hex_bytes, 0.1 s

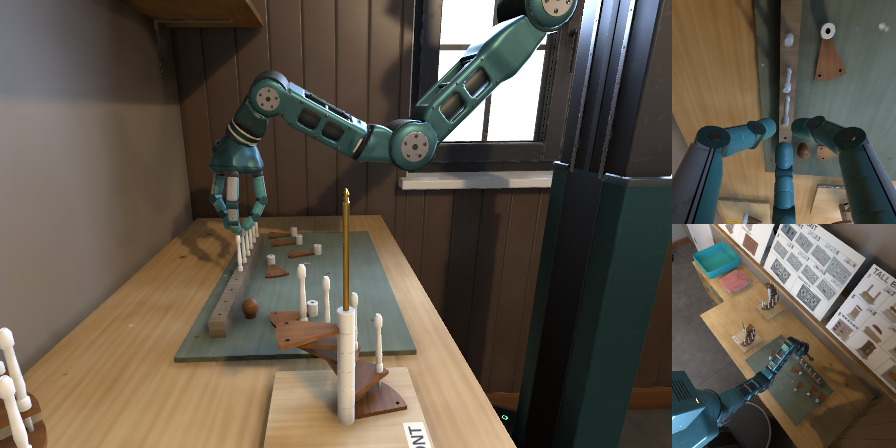R -187 203 699, -5 99 -11, 90 0 -43, 19, tips 0 -18 152, 15 9 153, -15 9 153. Base. Camera 337, 0 28 96, 100 1 0

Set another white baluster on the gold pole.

7F87F6838800800800DEB800800800800800800800800800800800800
